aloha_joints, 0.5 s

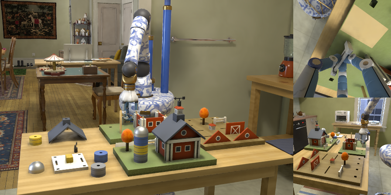R joints -6 24 -14 126 11 31 -38, 422 -38 38, 0 0 -100, 93 38 0, 0, tips 0 -10 146, 6 4 146, -6 4 146. Torso joints 513. Base. Camera 2021 96 488, -98 -3 -21, -3 100 2
[-0.106, 0.413, -0.241, 2.198, 0.185, 0.545, -0.661, 0.00, 0.000, -0.010, 0.146, 0.006, 0.004, 0.146, -0.006, 0.004, 0.146, 0.513, 0.000, 0.000, 0.000]

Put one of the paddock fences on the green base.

[-0.093, 0.443, -0.227, 2.201, 0.199, 0.513, -0.673, 0.06, 0.000, 0.011, 0.133, -0.006, -0.011, 0.135, 0.008, -0.010, 0.134, 0.513, 0.000, 0.000, 0.000]
